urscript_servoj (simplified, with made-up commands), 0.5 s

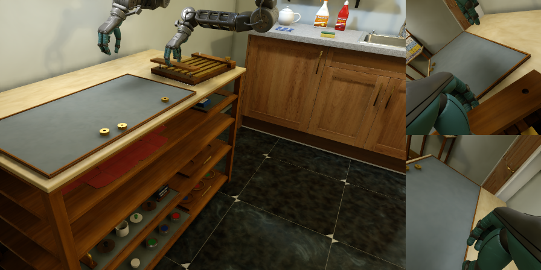R joints -23 22 -13 124 0 -62 26, 384 -223 976, 0 0 -100, 100 -1 0, 26, tips 15 27 124, 24 67 125, 6 67 125, -10 40 66. L joints -13 8 -79 99 -48 -84 83, 140 -96 904, 0 0 -100, -100 -2 0, 46, tips 15 -9 124, 24 -70 126, 7 -71 125, -10 -43 56. Torso joints 581. Base. Camera 1135 831 1295, -70 -51 -50, -61 79 5
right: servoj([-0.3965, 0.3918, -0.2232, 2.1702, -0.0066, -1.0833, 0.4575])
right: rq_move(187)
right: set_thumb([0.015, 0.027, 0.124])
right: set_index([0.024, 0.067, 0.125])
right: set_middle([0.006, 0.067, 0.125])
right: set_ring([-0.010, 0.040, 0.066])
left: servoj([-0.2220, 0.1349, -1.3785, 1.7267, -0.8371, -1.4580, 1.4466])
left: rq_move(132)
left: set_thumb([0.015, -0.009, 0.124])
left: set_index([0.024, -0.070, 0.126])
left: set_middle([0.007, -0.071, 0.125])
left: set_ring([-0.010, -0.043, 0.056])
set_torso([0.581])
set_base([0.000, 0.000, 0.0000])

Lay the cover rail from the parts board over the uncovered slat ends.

right: servoj([-0.3969, 0.3915, -0.2234, 2.1701, -0.0065, -1.0825, 0.4578])
right: rq_move(186)
right: set_index([0.024, 0.067, 0.126])
right: set_middle([0.006, 0.067, 0.126])
left: servoj([-0.2270, 0.1447, -1.3796, 1.7083, -0.8476, -1.4258, 1.4894])
left: rq_move(170)
left: set_thumb([0.016, -0.033, 0.121])
left: set_index([0.022, -0.059, 0.123])
left: set_middle([0.006, -0.058, 0.121])
